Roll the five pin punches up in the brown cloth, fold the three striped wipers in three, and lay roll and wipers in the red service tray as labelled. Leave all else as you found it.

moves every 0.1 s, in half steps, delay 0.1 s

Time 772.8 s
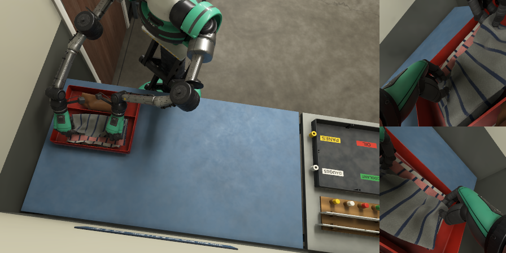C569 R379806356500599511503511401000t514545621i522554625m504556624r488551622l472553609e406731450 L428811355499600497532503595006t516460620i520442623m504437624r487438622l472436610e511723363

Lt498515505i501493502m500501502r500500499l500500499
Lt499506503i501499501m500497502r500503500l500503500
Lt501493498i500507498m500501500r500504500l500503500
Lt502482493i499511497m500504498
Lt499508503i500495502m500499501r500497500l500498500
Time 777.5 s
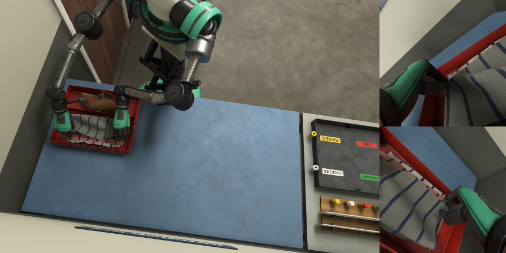C569 R379806356500599511503511401000t514545621i521554625m504556624r488551622l472553609e406731450 L435808352498593463504537593000t515456625i522446627m504455623r487453621l472451610e505729366

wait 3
L502496501
R497500501497500501500 L503494499496502501500
L503492499
R497500501497502501500t503511496 L501494498496500501500i497522490
R499500496t502506498i499494498m500498500r500502500l500502500 L499494497t502478489i497516493m500499499r500497501l500497500
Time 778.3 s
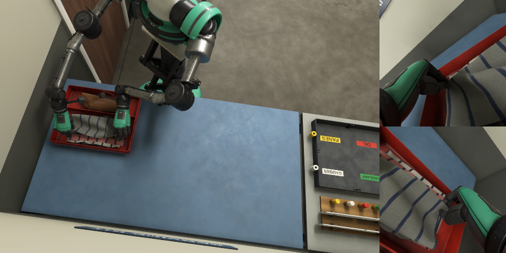C569 R379806356500600509503509400000t514545621i522554625m504556624r488551622l472553609e404731451 L436807351498592460504540592000t515456625i522446627m504455623r487453621l472451610e506729366

R498500495t502496501i499501499m500502501r500506500l500505500 L499496496t501491496i499509496m500496501r500496500l500496500
R499500491t501487503i500507500m500506501r500507499l500508500 L501494492t501507500i500498499m499490502r500490501l499490500
R499500491t501486503i500508500m500507501r500508500 L500496489t501515500i501490500m499485503r500487500l500488500
R505502493i500507501r500507500l500506500 Lt501517500i499487499m500487502r501490500
Rt500496500m500502500l500505500 Lt500511500i500493499m501492501r500492500l501494500
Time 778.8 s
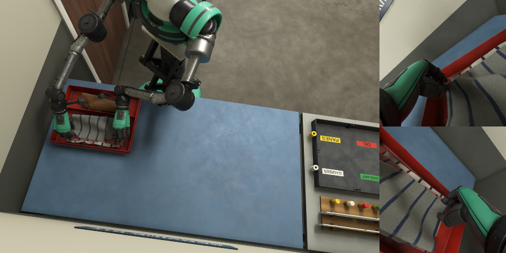C569 R379806355500600509502509400014t515533624i521561625m504562625r488560621l472561609e410731447 L436806349498592460504540592009t515465624i521439626m503442625r487441622l472440610e506728365

Ri500501500 L499498502t500503500i500500499r500496500l500496500
Ri500499500 Lt500499500m500498500
Rt500501500 Lt500498500
R500498500
hold
hold
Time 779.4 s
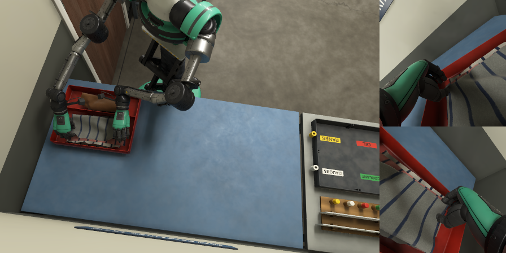C569 R379806355499600509502509400016t515531624i521562625m504563625r488563621l472565609e412731445 L436806350498592460504540592019t515470624i521436625m504437625r487436622l472434610e506728365

R501500498496500499500 L500496500
R500500494494500500500t500499500i500501500 L500490500t500501500i500499500m500499500r500499500l500499500
R498498487490498499500e508502496 L500482500498500499500
R497496484485500499500m500501500r500501500l500501500e516502491 L502476501498502499500r500499500l500499500e502482494
R496492482483500500500t500499500i500501500e488504509 L504472499500504500500
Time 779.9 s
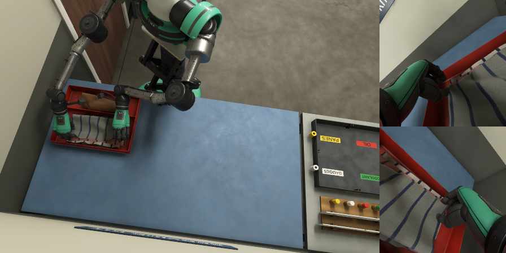C569 R379806353500600505503505400017t515531624i521563625m504563625r488563621l472565609e412732446 L435804350498591460504541591020t515471624i521436625m504436625r487435622l472434610e506728365

R495482483485500501500t500499500i500501500m500501500r500501500l500502500e457506532 L506468500502506501500t500501500i500499500m500499500r500499500l500499500
R495478490485500499500e443506542 L508474503504508499500
R496470492485500499500t500499500i500501500m500501500r500501500e446500540 L508474503504508499500
R497468497487500500500 L506472500504508499500
R500470500490500499500t500499500i500501500m500501500r500501500 L508474501504506499500
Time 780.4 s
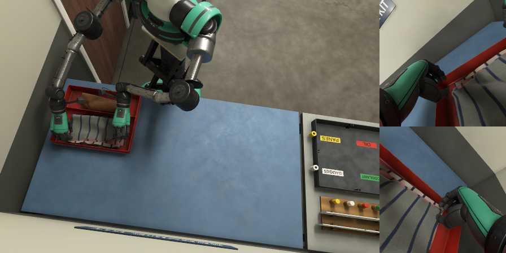C569 R378802349500600492503492400019t515530624i521564625m504564625r487564621l472567609e403732452 L437797350496592461509539592022t515472624i521435625m504435625r487434622l472433610e511722362

R501472504492500499500 L508476503504504499500
R501472504492500499500t500499500i500501500m500501500r500501500l500501500 L508478503504504499500m500499500r500499500l501499500
R498474506492500499500 L506478502503504499500
R499472508492500499500t500499500i500501500 L506478502503504499500t500501500
R499472508492500499500 L505480504504504499500
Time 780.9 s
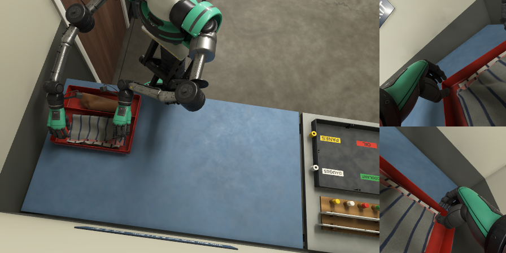C569 R378794349501599484503484401022t515529624i521565625m504565625r487566621l472568609e395731459 L439791350495594465514535593022t515472624i521435625m504434625r487434622l473432610e516718361

R500472511492500499500m500501500r500501500l500501500 L505482504504504499500i500499500
R502472513494500500500 L506482502504504499500
R501474515494500500500 L506484502e510484497
R502482513 L504490501503502499500
R501488509496500499500 L501494503
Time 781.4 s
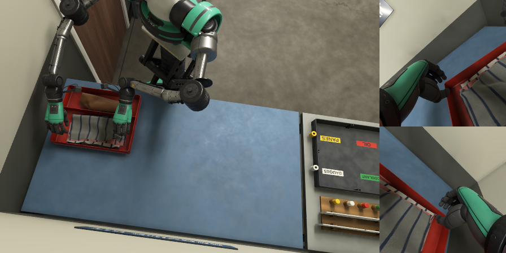C569 R378787352501597477503477403023t515528624i521566625m504566625r487567621l472569609e388728467 L440786351494595468517532593024t515472624i521434625m504434625r487433622l473432610e520715360

hold
hold
hold
R501494504t500498500i500502500m500501500r500502500l500502500 L503494503502502501500t500502500i500498500m500498500r500498500l500498500
R501488509t500496500i500503500m500503500r500503500l500503500 L504488506t500503500i500497500m500497500r500497500l500496500
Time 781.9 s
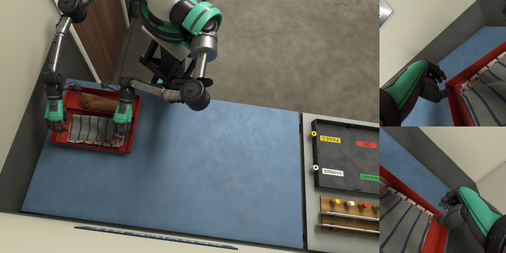C569 R378786353501597475502475403023t515528624i521566625m504567625r487567621l472569609e386728469 L440786351494595469518531593024t515472624i521434625m504434625r487433622l473432610e520714360

R501476515t500494500i500506500m500506500r500505500l500506500 L508476507504504499500t500506500i500494500m500494500r500494500l500494500
R503468520500502500500t500497500i500503500m500502500r500502500l500502500 L512468508507504498500t500503500i500498500m500498500r500498500l500497500
R504464525t501494500i500506500m500506500r500506500l500506500 L516464510507506498500t500507500i500494500m500494500r500494500l500494500
R506464525502502501500t501497500i500502500m500502500r500503500l500502500e481468529 L515464512507506498500t500503500i500498500m500498500r500498500l500498500
R505464527502502501500t500492500i500507500m500507500r500507500l500507500 L513464511507506498500t500507500i500493500m500493500r500493500l500493499
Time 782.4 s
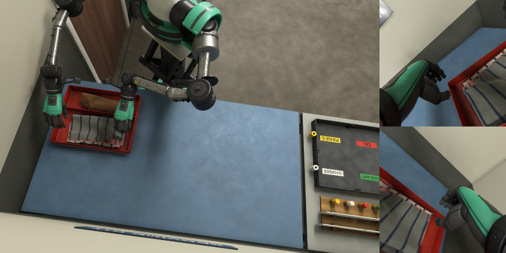C569 R378779357501597475501475403037t515521624i521573625m504573625r487574621l472576610e383724474 L443779354494596474522527594038t515480624i521427625m504427626r487426622l473424610e526711359

R503464529500504500500t500498500i500502500m500502500r500502500l500502500 L514466509508506496500t500502500i500498500m500498500r500498500l500498499
R504470531t500493500i500507500m500507500r500506500l500507500 L514468509508506496500t501506500i500493500m500493500r500493500l500493500
R504472531502502501500t500498500i500502500m500502500r500502500l501502500 L513470511507506498500t501502500i500498500m500498500r500498500l500498500
R504470531504502501500t500493500i500507500m500507500r500507500l501506499 L513472511507504498500t500507500i500494500m500493500r500493500l500495500e525482500
R506470532504502499500t500498500i500502500m500502500r500502500l500501499 L514472509507504498500t500502500i500499500m500499500r500498500l500499500e520484503
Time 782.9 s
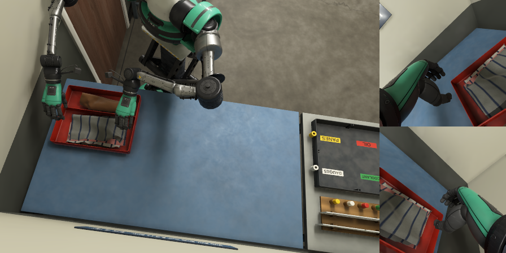C569 R379770366499597477499477403052t515514624i521580626m504580625r487581621l473583609e378717484 L446770357494598482527519594052t515486624i521420625m504420626r487419622l473417609e534707359

R506472532t500493500i500506500m500506500r500507500l500506500 L511472510505504498500t500507500i500494500m500494500r500494500l500494500e521484501
R505474534504502499500t500498500i500502500m500502500r500502500l500502500 L511474510505504498500t500502500i500498500m500498500r500499500l500498500
R505476535504502499500t500493500i500507500m500507500r500506500l500506499 L511474510505504498500t500507500i500493500m500493500r500494500l500495499
R505474534504502499500t500498500i500502500m500502500r500501500l500501500 L512474508505504498500t500502500i500498500m500498500r500498500l500499500
R505474535t500493500i500506500m500506500r500506500l500503499 L512474508505504498500t500506500i500494500m500494500r500493500l500494499
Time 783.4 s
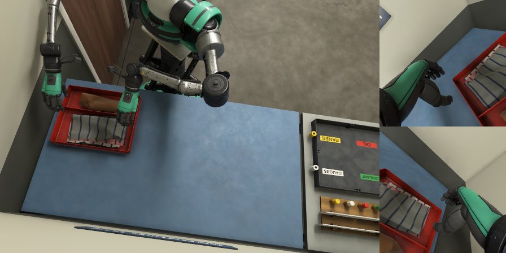C569 R380764374499598479497479402065t515507624i521587626m504587625r487587622l472590609e376713491 L449764359495599486531515594065t515493624i521413626m504413626r487413622l472411609e538704360

R506476536504502499500t500498500i500502500m500502500r500503500l500502499 L511476510505504498500t500502500i500498500m500498500r500498500l500498500
R506476538t500493500i500507500m500507500r500507500l500507497 L511476510505504498500t500507500i500493500m500493500r500493500l500495498
R508478539504502499500t500498500i500502500m500502500r500502500l500504499 L512478508505504498500t500502500i500498500m500498500r500498500l500498499
R507480541t500493500i500507500m500507500r500507500l500506498 L512480508504504499500t500507500i500494500m500494500r500494500l500494498
R507480541504502499500t500497500i500503500m500503500r500503500l500502499 L511480510504504499500t500503500i500497500m500497500r500498500l500495498
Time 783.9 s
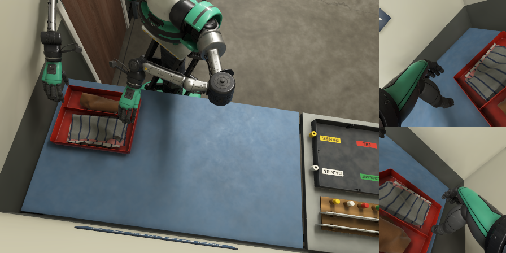C569 R382758384499598482495482402078t515501624i521593626m504593625r487594622l472596607e374711499 L452758362497600491534510593077t515499624i521407626m504407626r487407622l473408608e542702361

R505480540504502499500t500493500i500507500m500508500r500508500l500505498 L509480510505504498500t500508500i500493500m500492500r500493500l500493497
R505482540504502499500t500497500i500502500m500503500r500503500l500503499 L510482508505502498500t500503500i499497500m501497500r500497499
R507484541503502499500t501493499i500506499m500507500r500507500l499506497e501488534 L510484508507502498500t500506499i499496500m501493499r500493499l499494497
R507486541503502499500t501497500i500503500m500503500r500503500e503486535 L508486507505504498500i500496499m500496499e511488506
R504490531503502499500t500495499i500505499m501505500r500505500l500505497 L506490506t500506499i500494499m500494500r500493500l500495497e508490503
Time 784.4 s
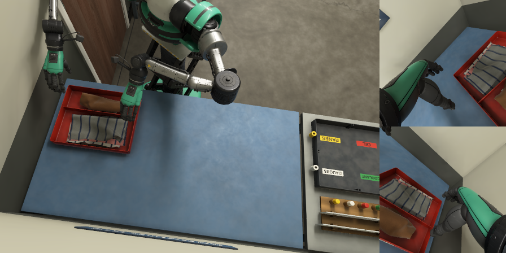C569 R383753394499599485493485401096t515491624i521603625m503602626r487603622l472601604e374708509 L454753364498600496537505593094t515508624i521399626m504398625r487398621l472399604e546701362

R502492520 L503492503503502499500
R503498510l500502499 L502498501l500498499
R501498503502500501500m500501500 L501498498
hold
hold
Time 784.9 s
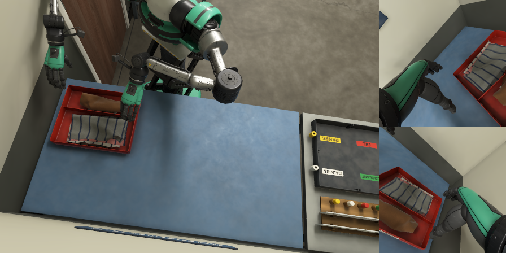C569 R384752398499599486493486401096t515488623i522605624m504606626r487607622l472605602e374707513 L455752365499600497538503592096t515512623i521394624m504394626r487393621l472396602e547700362

hold
hold
hold
hold
hold
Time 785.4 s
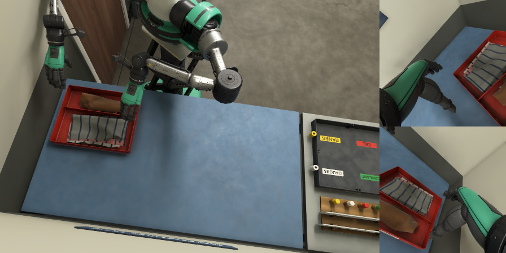C569 R383752398499599486493486401096t515488623i522605624m504606626r487607622l472605602e374707513 L455752365499600497538503592096t515512623i521394624m504394626r487393621l472395602e547700362

hold
hold
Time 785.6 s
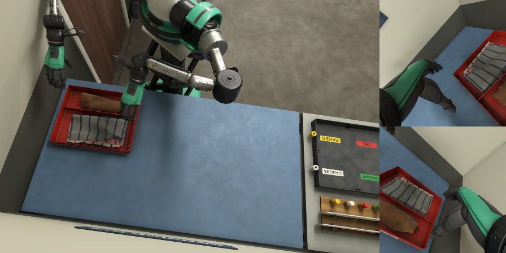C569 R384752398499599486493486401096t515488623i522605624m504606626r487607622l472605602e374707513 L455752365499600497538503592096t515512623i521394624m504394626r487393621l472395602e547700362

hold
hold
hold
hold
hold
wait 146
done
